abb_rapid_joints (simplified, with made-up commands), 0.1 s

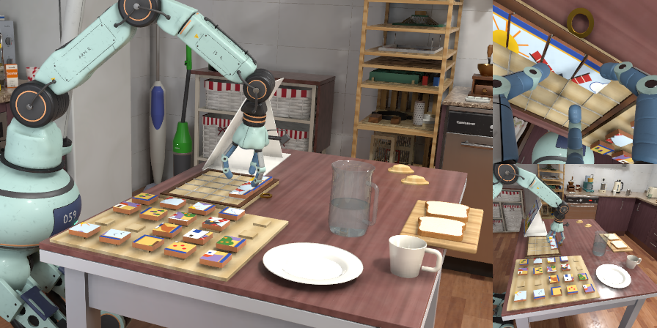R joints -8 31 87 8 59 105, 493 112 66, -14 13 -98, -21 -97 -10, 66, tips 0 -41 147, 36 20 147, -35 21 146. Torso joints 176. Base. Camera 852 -1445 527, -22 94 -26, 97 23 4
MoveAbsJ [-8.2,30.6,86.8,8.4,58.9,104.9], v10, fine, tool0;
g_MoveTo 66.3;
Set_thumb [0.0,-41.3,146.7];
Set_index [35.7,20.4,146.5];
Set_middle [-35.5,20.6,146.3];
Set_torso [175.7];
Set_base [0.0,0.0,0.0];

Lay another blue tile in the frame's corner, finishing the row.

MoveAbsJ [-8.2,32.7,84.7,8.5,60.8,101.6], v100, fine, tool0;
g_MoveTo 66.8;
Set_thumb [0.0,-41.4,146.5];
Set_index [36.4,20.5,146.6];
Set_middle [-35.3,20.3,146.2];
